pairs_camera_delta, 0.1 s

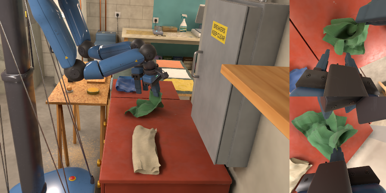R 58 -15 1267, 21 79 58, 60 -57 56, 2. L -13 -35 1359, 9 96 28, -56 28 -78, 52. Base. Camera 1530, 6 -91 -40

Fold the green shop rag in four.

R: position x=+0 y=+0 z=+0 grip=-2 | L: position x=+0 y=+2 z=+1 rotation rx=-0.1 ry=+0.1 rz=+0.0 | base forward=+0 left=+0 turn_left=+0.0
